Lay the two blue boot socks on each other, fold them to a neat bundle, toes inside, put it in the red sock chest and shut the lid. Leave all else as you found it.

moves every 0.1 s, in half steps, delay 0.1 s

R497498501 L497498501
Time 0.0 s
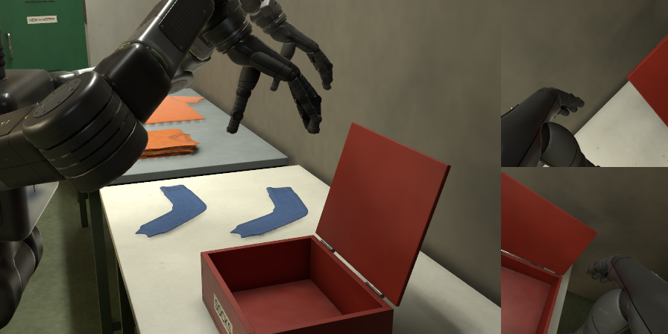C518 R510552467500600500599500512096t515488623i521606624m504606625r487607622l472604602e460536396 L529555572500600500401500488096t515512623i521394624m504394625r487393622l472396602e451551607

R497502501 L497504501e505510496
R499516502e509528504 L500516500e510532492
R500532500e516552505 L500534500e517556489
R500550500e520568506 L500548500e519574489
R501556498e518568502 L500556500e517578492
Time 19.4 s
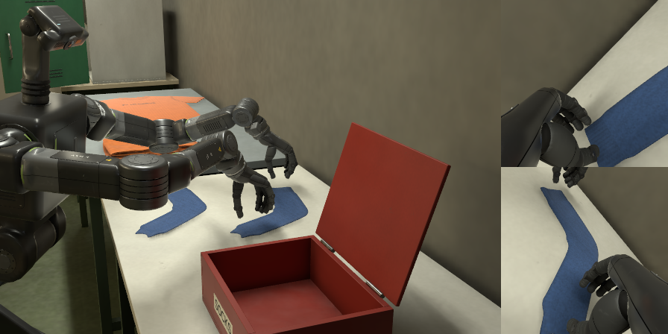C518 R500644611501600500574499567047t515516624i521578626m504578625r488578622l472581609e448594523 L523644686500600499401499485029t515475625i521431626m504431626r488430622l472429609e429619711

hold
hold
hold
Le498490506
Le497472515
Le497458522
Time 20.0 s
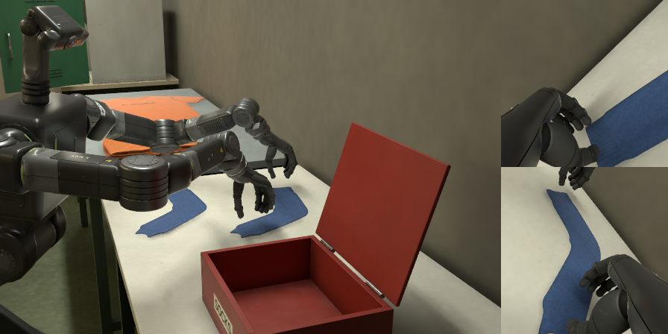C518 R500644611500600500573500568047t515516624i521578626m504578625r488578622l472581609e448594523 L523644686499600500401499483029t515475625i521431626m504431626r488430622l472429609e429617712

Le495456523
Le497454519
Le496456517
Le497454515
Le500456512
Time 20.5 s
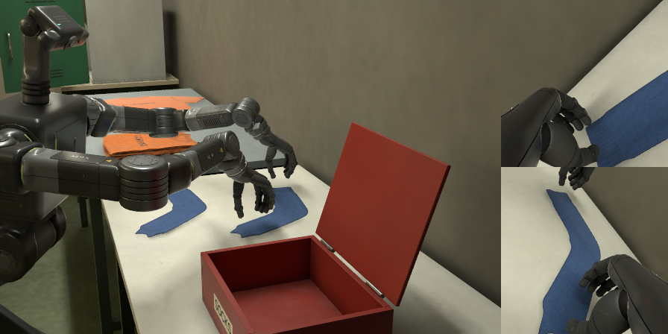C518 R499644611500600500573500568047t515516624i521578626m504578625r488578622l472581609e448594523 L523644686499600500401499484029t515475625i521431626m504431626r488430622l472429609e428606717

Le502458508
Le500460507
Le501460506
Le502458504
Le501462503
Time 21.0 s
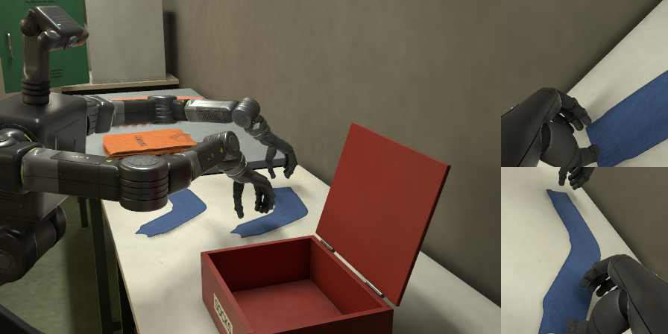C518 R500644611500600500573500568047t515516624i521578626m504578625r488578622l472581609e448594523 L523644686499600500401499484029t515475625i521431626m504431626r488430622l472429609e428595719

hold
hold
hold
hold
L498498499
R497508501 L498508499501498498500
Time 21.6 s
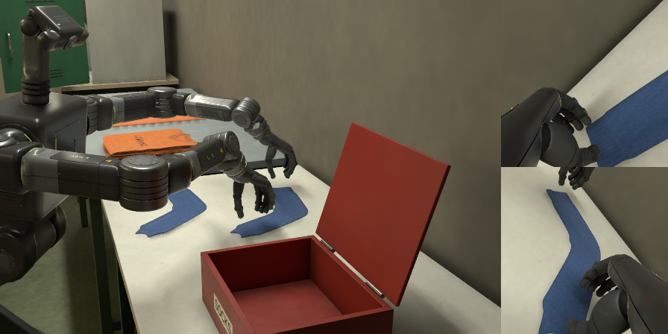C518 R500644611500600500573500568047t515516624i521578626m504578625r488578622l472581609e448594523 L523644686499600500401499483029t515475625i521431626m504431626r488430622l472429609e428593719

R499522502500498500500 L498522499
R499532502 L498530496
R501530503 L499530497
R499528502 L498528499501498498500
R497528501 L498526499
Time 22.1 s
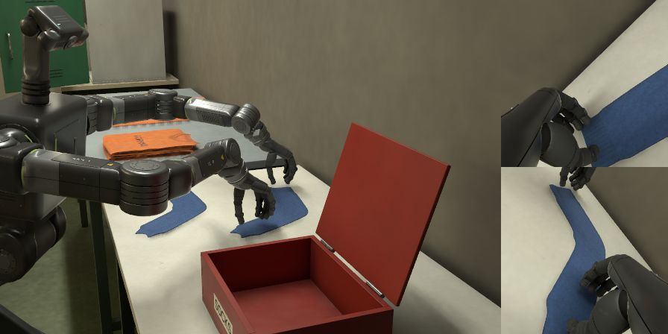C518 R500650612500600500573500569047t515516624i521578626m504578625r488578622l472581609e448598524 L523650686500600500402500483029t515475625i521431626m504431626r488430622l472429609e428595718

R498520499 L497520498
R498512499 L498510499
R498506499 L498504499
R497506498 L498504499
R497504498 L497506498
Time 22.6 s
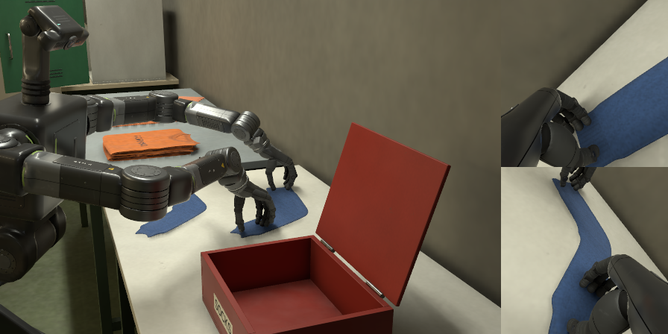C518 R500654612500600500573500569047t515516624i521578626m504578625r488578622l472581609e448600524 L523654686500600501402501482029t515475625i521431626m504431626r488430622l472429609e429596718

R497506498 L498506499
L498506499
R498506499t500503500i500498500m500499500r500498500l500499500 Lt500497500i500502500m500502500r500502500l500502500
R500506500t500506500i500495500m500495500r500495500l500496500 Lt500494500i500505500m500505500r500505500l500505500
R502506501r500495500 Li500505500m500505500r500505500l500505500
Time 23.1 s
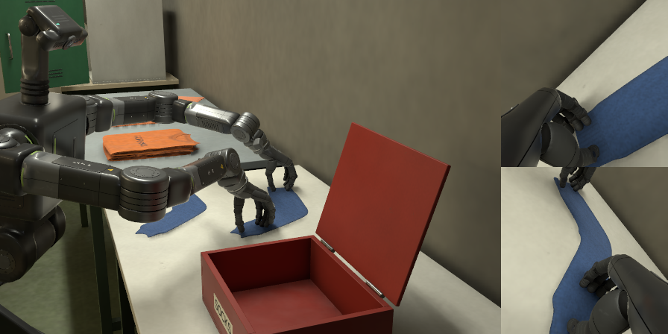C518 R500654612501600501573499569046t515516624i521578626m504577625r488577622l472580609e448600524 L523654686501600500402501482027t515475625i521432626m504432625r488432622l472430609e429597718

R503506502t500505500i500495500m500495500r500495500l500496500 Lt500494500i500506500m500505500r500505500l500505500
R503506502t500504500i500494500m500495500r500495500l500496500 Lt500495500i500506500m500505500r500505500l500505500
R503506502t500504500i500494500m500495500r500495500l500496500 Lt500495500i500506500m500505500r500505500l500505500
R503506502t500504500i500494500m500496500r500495500l500495500 Lt500495500i500506500m500505500r500505500l500505500
R503506502t500505500i500494500m500495500r500495500l500495500 Lt500494500i500506500m500505500r500505500l500505500
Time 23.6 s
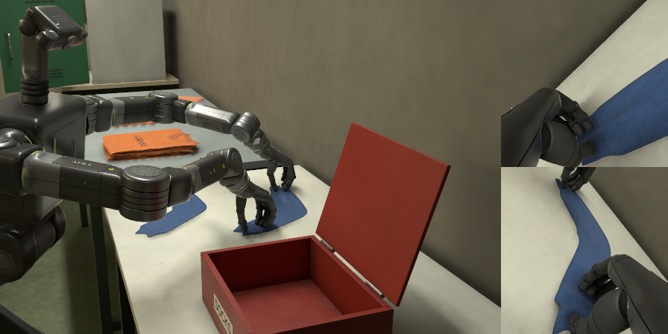C518 R501654613500600501573499569032t515522625i521570626m504569625r488569622l472573609e448600526 L523654686501600500402501482011t515467625i521441626m504441625r488440622l472438609e429597718

R503504502t500505500i500494500m500496500r500495500l500495500 Lt500494500i500506500m500505500r500505500l500505500
R503506502t500505500i500494500m500496500r500494500l500495500 L496504499t501494499i500506499m500505500r500505500l500505500
R503506502t500505500i500494500m500496500r500494500l500494500 L496504499499500502500t501493500i500507499m500505500r500505500l500505500
R503504502t500505500i500494500m500496501r500494500l500494500 Lt501492500m500505500r500505500l500505500
R502506501t500505500i500494500m500496501r500494500l501494500 Lt500497499i500504499m500506500r500506500l501505500
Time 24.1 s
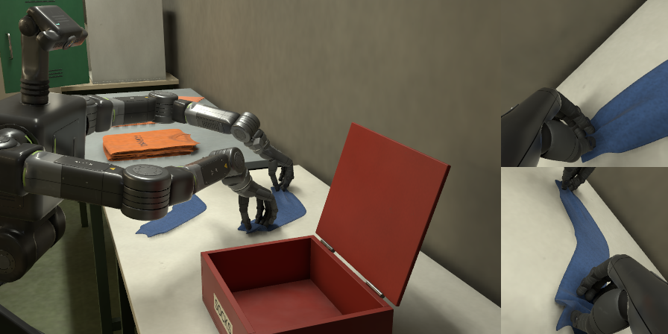C518 R502654615500600501573499569018t515529625i521561626m504563625r488560622l472564609e448600528 L523654686501600500402501482000t515462626i521447626m504447626r488448622l472446609e429597718

R501506503t500506500i500494500m500495500r500494500l501494500 Lt501494498m500502499l501504500
R502506504t500506500i500493500m500494500r500494500l500494500 Lt501484496i499510497m500505498
R502506504t500506500i500493500m500495500r500494500l500494500 Lt502477493i499512495m500506497
R503506502t500506500i500493499m500495500r500494500l500494500 Lt503474491i498514494m501507497
R502506501t500507499i500494498m500495499r500495499l500494500
